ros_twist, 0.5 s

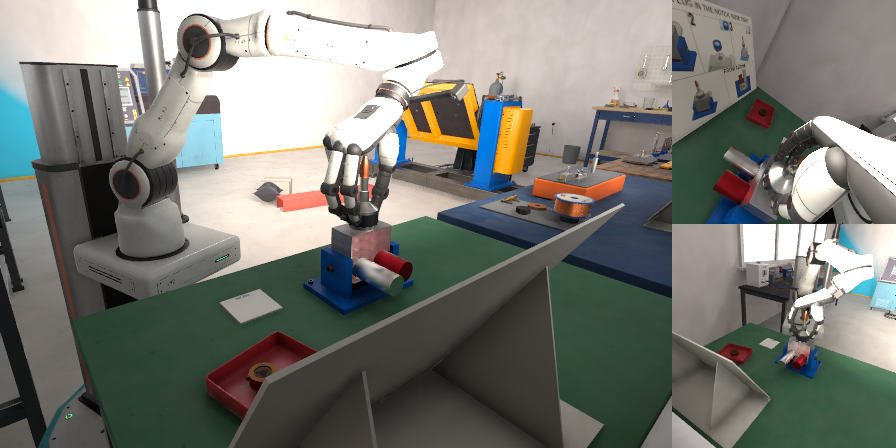R 623 43 160, 1 -1 -100, -34 -94 0, 47, tips 14 31 176, 37 98 178, 9 101 178, -14 61 79, -31 59 72. Camera 927 -580 381, -47 81 -34, 86 51 3

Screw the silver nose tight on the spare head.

twist: {linear: {x: 0.000, y: 0.000, z: 0.000}, angular: {x: 0.00, y: 0.00, z: 0.00}}
gripper: {position: 0.062}
thumb: {thumb_x: 0.009, thumb_y: -0.021, thumb_z: 0.001}
index: {index_x: -0.003, index_y: 0.026, index_z: -0.001}
middle: {middle_x: -0.001, middle_y: 0.021, middle_z: 0.001}
ring: {ring_x: 0.001, ring_y: -0.001, ring_z: 0.004}
little: {little_x: -0.001, little_y: -0.001, little_z: 0.002}
